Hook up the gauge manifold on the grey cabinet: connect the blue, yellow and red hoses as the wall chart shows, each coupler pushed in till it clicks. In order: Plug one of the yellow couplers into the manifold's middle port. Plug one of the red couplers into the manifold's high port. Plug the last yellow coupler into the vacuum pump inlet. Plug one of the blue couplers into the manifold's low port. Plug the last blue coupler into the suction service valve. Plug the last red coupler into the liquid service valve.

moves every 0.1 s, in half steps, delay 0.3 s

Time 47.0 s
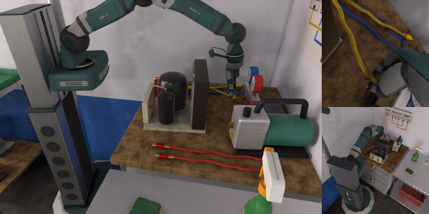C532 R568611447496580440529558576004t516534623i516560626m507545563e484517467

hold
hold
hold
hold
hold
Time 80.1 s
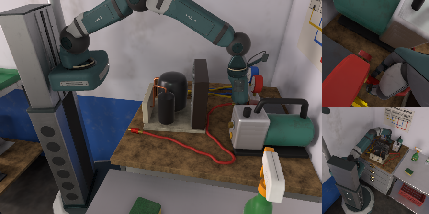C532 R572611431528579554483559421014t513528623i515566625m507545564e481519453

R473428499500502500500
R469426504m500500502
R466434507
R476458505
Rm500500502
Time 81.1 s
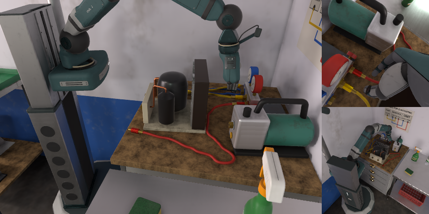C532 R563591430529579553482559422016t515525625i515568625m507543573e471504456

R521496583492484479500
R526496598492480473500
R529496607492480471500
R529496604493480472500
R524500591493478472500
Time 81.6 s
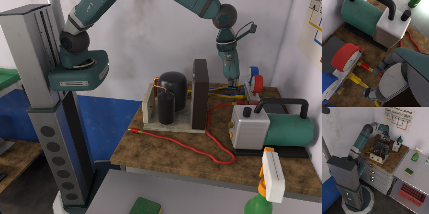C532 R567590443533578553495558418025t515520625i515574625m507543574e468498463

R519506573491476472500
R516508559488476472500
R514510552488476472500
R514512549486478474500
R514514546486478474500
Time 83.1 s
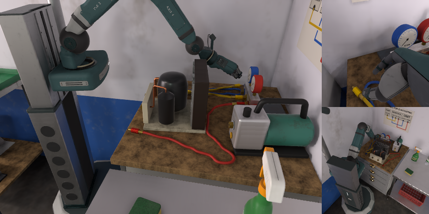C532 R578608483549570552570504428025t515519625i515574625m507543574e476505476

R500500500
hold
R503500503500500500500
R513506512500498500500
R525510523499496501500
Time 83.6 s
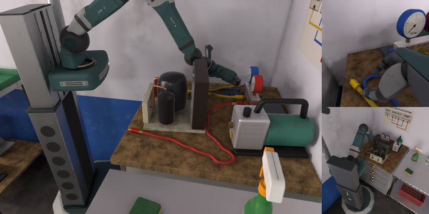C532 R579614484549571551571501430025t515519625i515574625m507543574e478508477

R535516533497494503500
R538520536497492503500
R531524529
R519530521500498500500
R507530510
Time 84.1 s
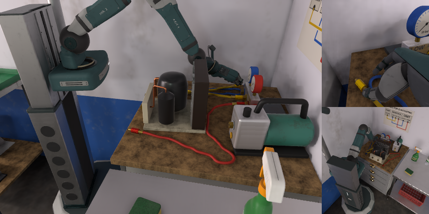C532 R584617489546572552574502432025t515519625i515574625m507543574e482513479

R503524503500500500500
R501512501
hold
R500502500
hold
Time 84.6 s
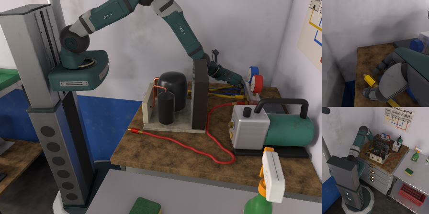C532 R588623493545572553575502434025t515519625i515574625m507543574e486519480

Rt501507500i500495500
R500500500t500507500
Rt500506500
Rt500505500i500495500
Rt500505500i500495500
Rt500505500i500495500
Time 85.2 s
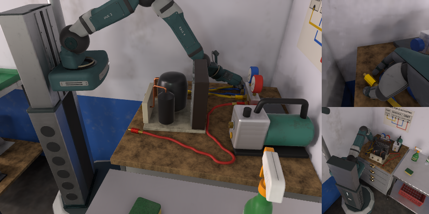C532 R588624493545572553575502434017t515525625i516570625m507543574e486519480

Rt500505500i500495500
Rt500501499i500498499
Rt501512496i502487496m500500499
Rt502524491i504476491m500500497
Rt502525490
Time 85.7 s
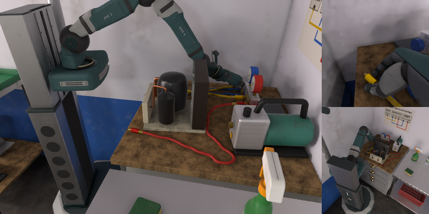C532 R588624493545572553575502434010t516530625i515566626m507543574e486519480

Rt501519494i501484495m500500497
Rt501515496i500488496m500500497
Rt502514496m500500497
Rt503512496i502488496m500500497
Rm500500497
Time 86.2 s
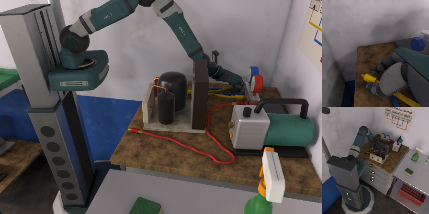C532 R588624493545572553575502434005t515533623i516562625m507544570e486519480

Rt502512496m500500497
hold
Rm500501497
hold
hold
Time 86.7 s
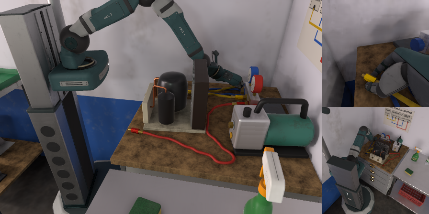C532 R588624493545572553575502434006t516533624i516562625m507544565e486519480

hold
hold
hold
R499484499507506504500
R499472499514512505500
R499472499521516506500t501514495i502486495
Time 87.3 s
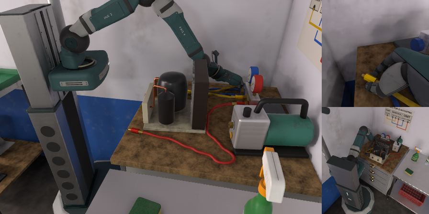C532 R588624493545572553575502434006t516533624i516562625m507545563e486519480

R499482499524520509500t501512496i502488496
R499490499526522510500
R499488499526522510500i501488496
R499486499526522510500
R497484497526524510500
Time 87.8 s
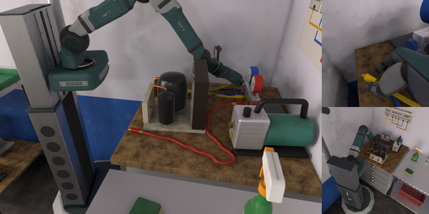C532 R588618493548566559565518427006t515533624i516562625m507545563e483515480

R494480492526524508500
R490472488524524506500
R487464485524526506500
R484458482524526503500
R481450479524526498500
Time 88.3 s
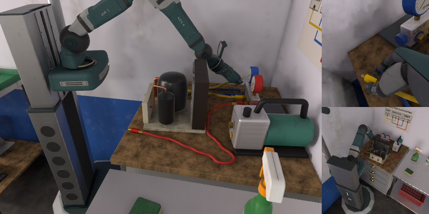C532 R587614492556555562547541422006t515533623i515562625m507545563e481511480

R478440477524524492500
R477434475522522485500
R476432472519520480500
R476432472518518475500
R476430472517516473500t504513496i502487495
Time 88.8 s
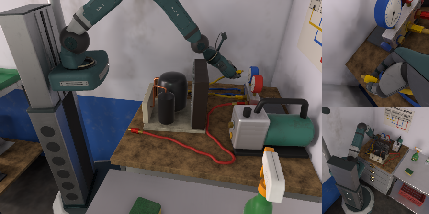C532 R583600486570541558530557424005t514534623i515562625m507545563e472501478

R476430472516514471500
R476428472516514471500t505516494i503484494
R476428472516514471500t504513496i502487496
R476426470516512471500
R476424470512510473500t504516495i502484494
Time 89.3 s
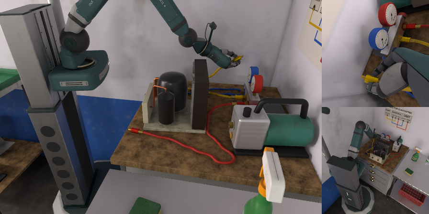C532 R577581479585514551533562429005t514534623i515562624m507545563e462492476

R476422470509508476500t504519493i503480492
R476420467505508480500t505522492i504477491
R475422463501508482500t506524490i505474489
R473434450500510486500t506527488i506472487
R470450436498512487500
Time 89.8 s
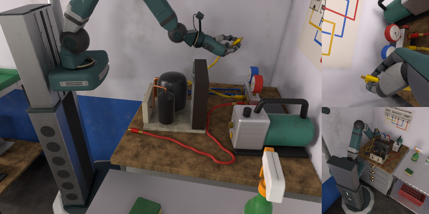C532 R571560471590488542541561432004t514535623i515562624m507545563e452485475

R469468425498514490500
R469476419498516490500
R466482416498516490500
R465482415497518489500
R466482413498518493500
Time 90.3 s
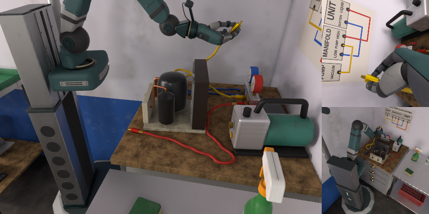C532 R564546455592478533540556427004t515535623i515562624m507545563e443481472

R467482415500518494500
R466480416500518497500
R465480415500518500500
R466480413500518500500
R466480413500518500500
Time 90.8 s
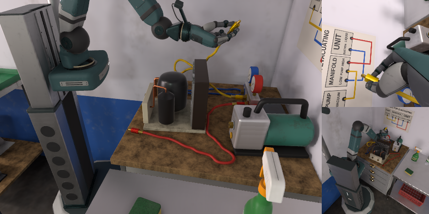C532 R555542434594472519532552421004t516535623i515562624m507545563e439480468

R465482415500518500500
R459484418500518500500
R448498427500518500500t500527488
R437512438501516499500
R433520454503514497500
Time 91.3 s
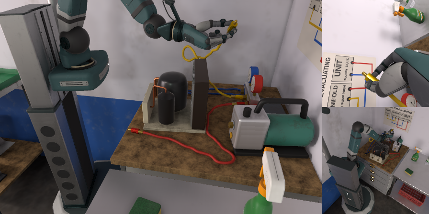C532 R547537412596472505519552417004t519535623i515561624m507545563e434479465

R441520467506512497500
R464514480
R487506491
hold
Rt498527488
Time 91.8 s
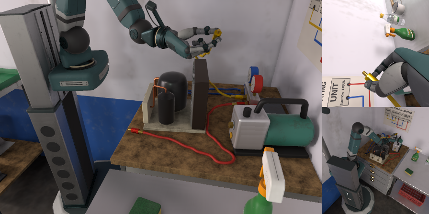C532 R533540400595471493510554416004t519535623i515561624m507545563e431478464

hold
hold
hold
hold
Ri506471486
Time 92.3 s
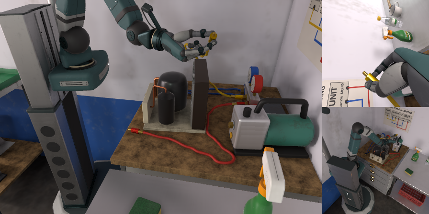C532 R531540398595470491509554417004t518535623i515562624m507545563e431478464

hold
hold
hold
hold
hold
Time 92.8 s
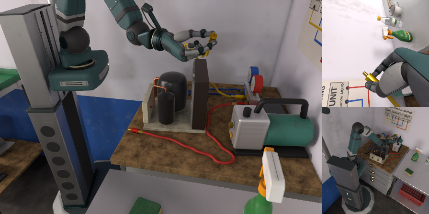C532 R531540398595470491509554417004t517535623i515562624m507545563e431478464

hold
R499500499
hold
hold
hold
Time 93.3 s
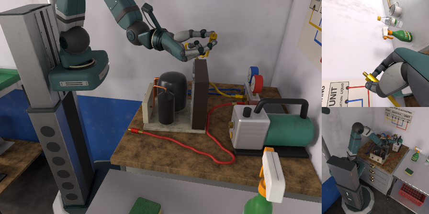C532 R532540398595470491509554417004t517535623i515562624m507545563e431478464

hold
hold
Rt500527488
hold
hold
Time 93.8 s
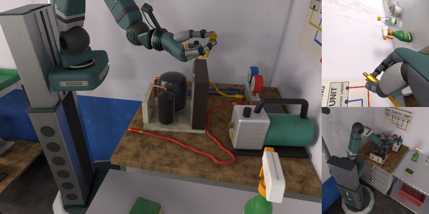C532 R531541398595470491509554417004t516535623i515562624m507545563e431478464

hold
hold
hold
hold
hold
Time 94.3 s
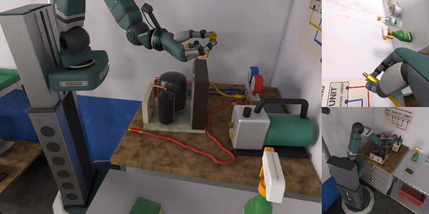C532 R531541398595470491509554417004t515535623i515562624m507545563e431478464

hold
hold
hold
hold
R490508488506504503500
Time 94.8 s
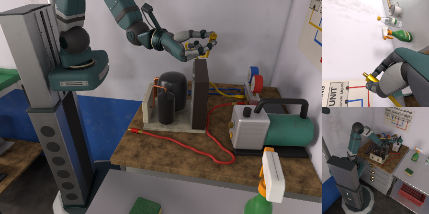C532 R531541398595470491509554417004t515535623i515562624m507545563e431478464

R479516478516506507500
R477518475524508509500
R477516475529510510500
R474520473532512513500
R469526468532514513500
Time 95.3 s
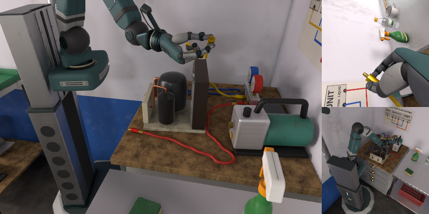C532 R529543396596474486505561421004t515535623i515562624m507545563e429478465

R465528462530514515500
R463534460528514520500
R463544466523510525500
R461556472519506529500
R461568474517504532500
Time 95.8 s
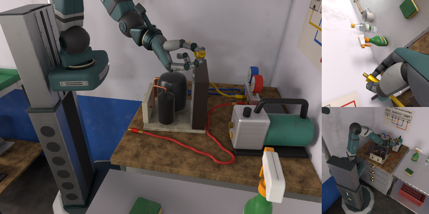C532 R522550388595491471489580440004t514535623i515562624m507545563e424477466

R460576476514500532500
R458578477515500531500
R458578477516504526500
R460578476519508521500
R460580476522510518500
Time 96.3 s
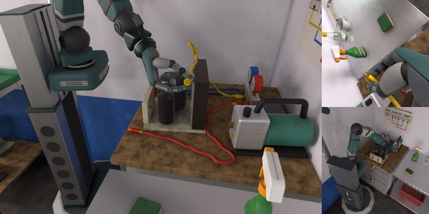C532 R512568382592521468466582454004t514535623i515561624m507545563e427478461

R460576479526514516500
R460576479527518515500
R461578477522514515500
R464578477516506515500
R478564482506490517500
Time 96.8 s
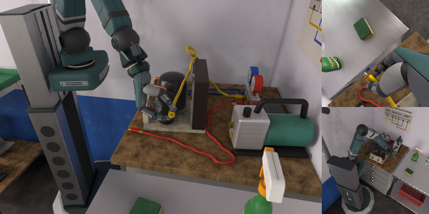C532 R502588377584542466449582475004t515535623i515561624m507545563e433482452

R493546490498476517500
R511524497492468514500
R526508502492466512500
R531500505490464510500
R533500506490464510500
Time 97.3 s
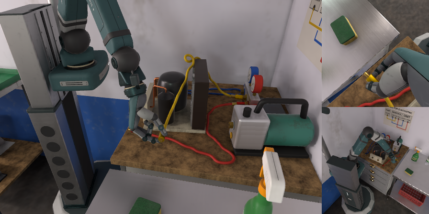C532 R497605376579556475439576478004t515534623i515561624m507545563e439487443

R530500506489464509500
R530500506489464509500
R527498506486464509500
R527498506486464509500
R530498506488466507500
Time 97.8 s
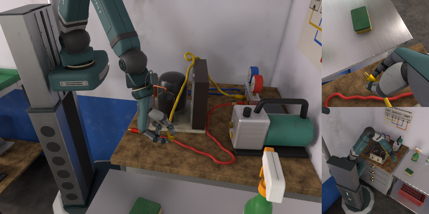C532 R505605379578562494443568454004t516534623i515561624m507545563e442489443

R533500509488466507500
R533500512485464508500
R533500512485464508500
R537498513485466505500
R544498517485466505500
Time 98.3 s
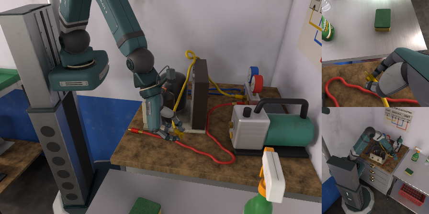C532 R512605382572568510455558432004t517534624i515561624m507545563e444490443

R552500521485464505500
R562500525486464506500
R575502529489466506500t497527488
R584502530492470503500
R576504524493478502500
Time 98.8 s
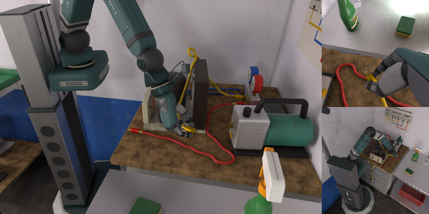C532 R522605387563574522476546415004t518534624i515561624m507545563e449492443

R559504516496484502500
R534502507
hold
R501500501499498499500
Rt496527488
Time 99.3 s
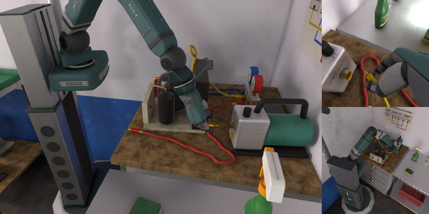C532 R539606392555577531492541409004t518534624i515561624m507545563e456497443

hold
hold
hold
hold
hold
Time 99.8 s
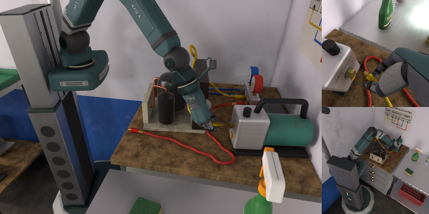C532 R539606393555577531493541409004t518534624i515561624m507545563e456497444

Rt495527488
hold
R503500500
hold
hold
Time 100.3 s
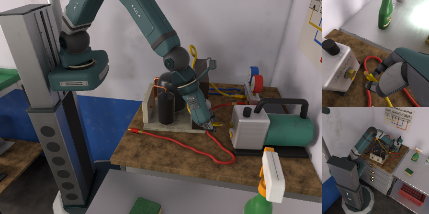C532 R539606393555577531493541409004t517534623i515561624m507545563e456497444

hold
hold
hold
hold
hold
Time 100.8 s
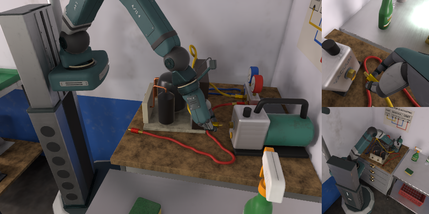C532 R539606393555577531493541409004t516534623i515561624m507545563e457497444

hold
hold
hold
hold
hold
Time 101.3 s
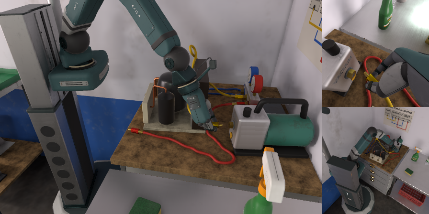C532 R539606393555577531493541409004t516534623i515561624m507545563e456497444

hold
hold
hold
hold
hold
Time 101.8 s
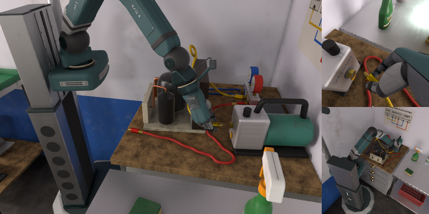C532 R539606393555577531493541409004t516534623i515561624m507545563e457497444

hold
Rt496527488i506470485
hold
hold
R506508511500498500500
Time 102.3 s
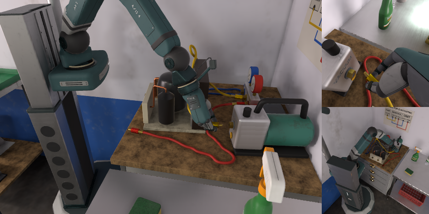C532 R539606393555577531493541409004t516534623i515561624m507545563e456497444

R513512521500494500500
R522510518
R527504506499496499500
R521502501
R511502500
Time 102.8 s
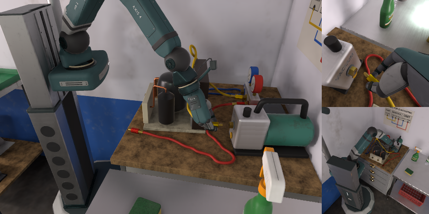C532 R541608395555577532495541409004t514534623i516561624m507545563e458498444

hold
hold
R508498494
R510496490t502527488
R508498491
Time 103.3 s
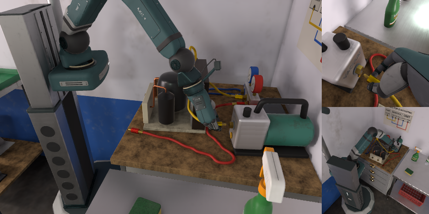C532 R543608396554577533496541409004t512534623i516561624m507545563e459499444

R504500496
Rt504528488i505472486
hold
hold
hold
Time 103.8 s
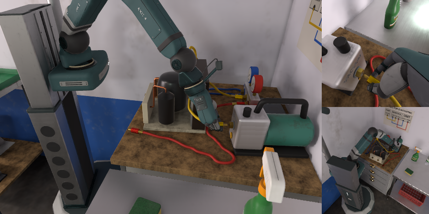C532 R544607394555577532495541409005t511533623i516561624m507545563e460499443

R506500500
R507502498t504529488i504473487
R507502498
R508502500
R511500500t505529487
